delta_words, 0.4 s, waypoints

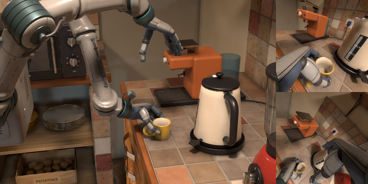R 57 379 1151, 0 100 0, 86 0 51, 93, tips 15 -10 122, 21 103 119, 4 105 123, -13 105 119, -28 101 98. L 66 640 1158, 71 64 -29, -38 -1 -93, 56, tips 15 -8 122, 21 -80 124, 4 -79 123, -12 -79 120, -28 -82 106. Camera 681, -1 40 92, 100 3 0

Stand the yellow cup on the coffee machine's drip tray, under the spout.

R right 0 L right 0 close 20t501481497i500515499m500506499r500508500l500508501
